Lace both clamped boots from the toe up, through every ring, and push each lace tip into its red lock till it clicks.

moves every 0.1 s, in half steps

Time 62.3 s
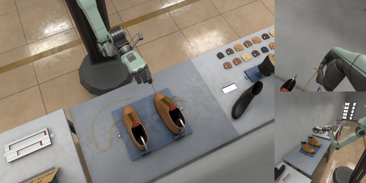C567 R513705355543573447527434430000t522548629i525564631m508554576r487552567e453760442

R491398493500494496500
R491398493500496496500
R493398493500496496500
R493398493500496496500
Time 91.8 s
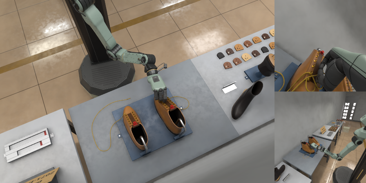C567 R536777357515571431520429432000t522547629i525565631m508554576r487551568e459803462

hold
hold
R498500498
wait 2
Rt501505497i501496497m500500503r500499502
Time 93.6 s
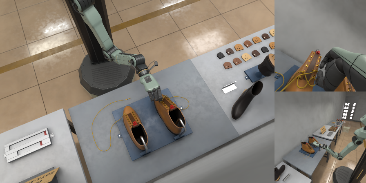C567 R530774358535572440524431432000t522542629i524571631m508552589r487549580e452805462

R489510483505484488500
R495508490
hold
R500500500
hold
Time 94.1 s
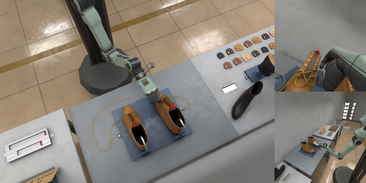C567 R529775357541571443524431432000t522542629i524571631m508552589r487549580e449806461

R500500500500502500500
R504500500504510506500
R506498499509518513500
R508496499509522517500
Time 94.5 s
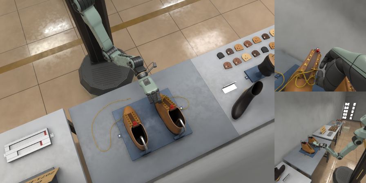C567 R529776357533575443523435428000t522542629i524571631m508552589r487549580e452804460

R508498497509524517500
R508500495507522513500
R506502496507516509500
R504506496504508506500
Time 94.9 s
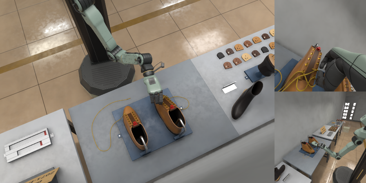C567 R530776356518580443517441421000t522542629i524571631m508552589r487549580e461800457

R502506496
R500506496
hold
hold
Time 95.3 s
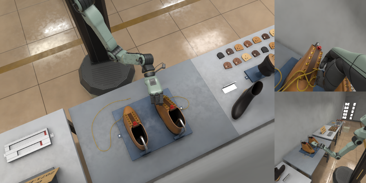C567 R530777355515581444517442420000t522542629i524571631m508552589r487549580e461800456

hold
Rt500503500i500497500
Rt500505500i500495500
hold
Rt500504500i500495500
Rt500504500i500496500
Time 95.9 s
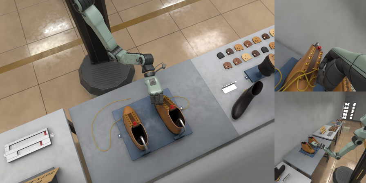C567 R530777355515581444517442420000t522547629i525566631m508552589r487549580e461800456

Rt500500499i500499499
Rt501503498i501497498m500500499r500500499
Rt501505497i501494497m500500496r500500496
hold
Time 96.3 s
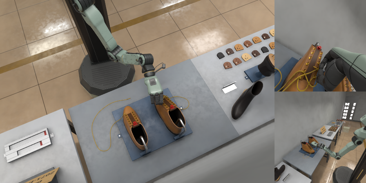C567 R530777355515581444517442420000t522548628i525564630m508552589r487549579e461800456

Rt501506497i501493497m500500496r500500496
R496498500t501507496m500500496r500500497
R488498499m500500496r500500497
R480496500m500500496r500501497
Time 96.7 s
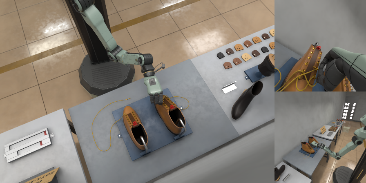C567 R530777355515581444517442420000t522548629i525564631m508553583r487549574e461800456

R478496500
R478496498m500500496r500501497
R474492498
R472486500m500501497r500501497
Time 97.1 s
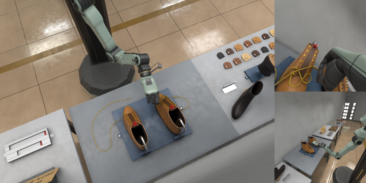C567 R525776355515581444517442420000t522548629i525564631m508553579r487550570e458801457

R470480505
R478482506
R490490503m500501499r500501499
R498498500
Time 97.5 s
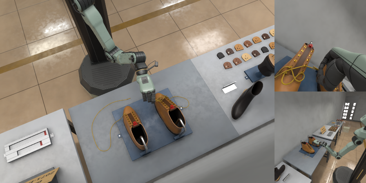C567 R519772356515581444517442420000t522548629i525564631m508554576r487551568e457801456

hold
hold
R498472498500498500500
R494444495500496498500
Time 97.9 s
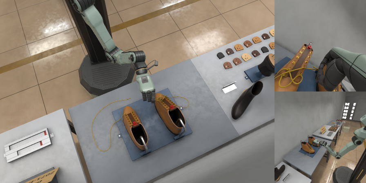C567 R519770355515581444517442420000t522548629i525564631m508554576r487552568e458801455

R491424493498494496500
R491414493497492494500
R489404493499490494500
R489398493499490494500
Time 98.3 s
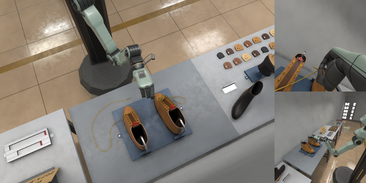C567 R518751354522580444520440422000t522548629i525564631m508554576r487552568e462794446

R489398491497490492500
R489398491497490492500
R489398491499492494500
R491398493499492494500
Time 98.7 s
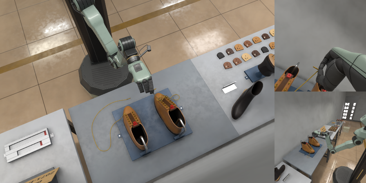C567 R515725352531578445522438425000t522548629i525564631m508554576r487552568e467781432

R489398491497490492500
R489398491497490492500
R489398491497490494500
R489398493497490494500
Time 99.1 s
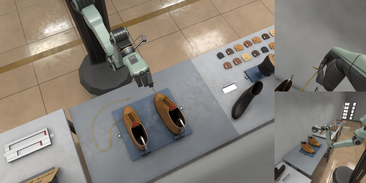C567 R514702350538575446525436428000t522548629i525564631m508554576r487552568e469765419

R489398493497492492500
R489400491497492492500
R489400491499490492500
R489398491499490492500
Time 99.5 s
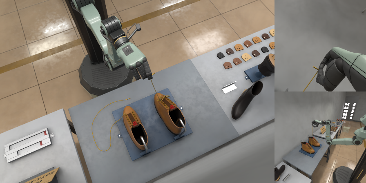C567 R512680348546572449526434430000t522548629i525564631m508554576r487552568e467747409

R489398491497490494500
R489398491497490494500
R489398493497492492500
R489402493497492492500
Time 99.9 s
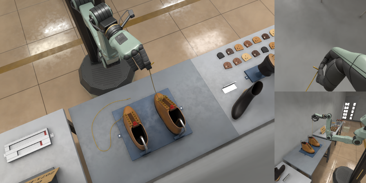C567 R510660346552570451528432432000t522548629i525564631m508554576r487552568e464726401

R491412493497492492500
R491424493497492494500
R494438495497494494500
R494452497497496494500
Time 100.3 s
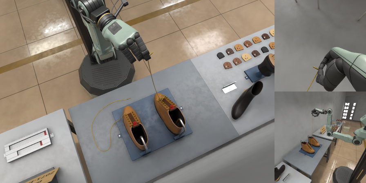C567 R508641345558567454529430435000t522548629i525564631m508554576r487552568e459711399

R498474498
hold
hold
hold
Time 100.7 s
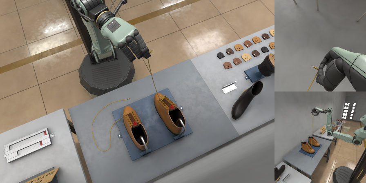C567 R508639345559566454529429435000t522548629i525564631m508554576r487552568e458709398

hold
hold
hold
hold
